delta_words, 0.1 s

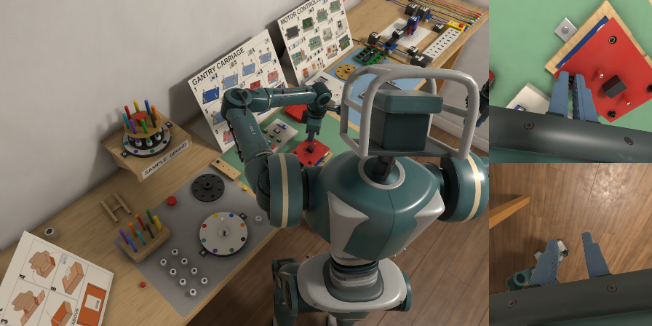R 809 971 956, -1 100 0, 96 1 -27, 30. L 240 1034 944, -1 100 1, -21 1 -98, 7. Base. Camera 1946, 0 78 62, 100 0 0

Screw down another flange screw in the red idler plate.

R right 0 L down 1 cw 29 close 7 B500500500
